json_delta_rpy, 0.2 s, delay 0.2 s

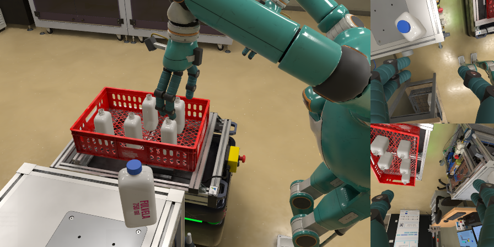R 409 -9 1172, 51 15 -85, -27 96 1, 123, tips 0 -70 146, 12 70 147, -12 70 147. L 522 413 1204, 6 4 -100, -30 -95 -6, 74, tips 0 49 146, 12 -41 147, -12 -41 147. Camera 380 974 1589, 17 -77 -61, -98 -22 0

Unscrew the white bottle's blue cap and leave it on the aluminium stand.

{"right": {"position": {"x": 22.2, "y": 3.1, "z": -24.1}, "rotation": {"roll": 0.8, "pitch": -6.4, "yaw": 3.1}, "grip": 0.99}, "left": {"position": {"x": 23.7, "y": 20.0, "z": -28.6}, "rotation": {"roll": 0.4, "pitch": -0.8, "yaw": -3.5}, "grip": 0.38, "thumb": {"thumb_x": 0.0, "thumb_y": -9.6, "thumb_z": -2.0}, "index": {"index_x": 0.0, "index_y": 12.8, "index_z": -2.0}, "middle": {"middle_x": 0.0, "middle_y": 12.8, "middle_z": -2.0}}}
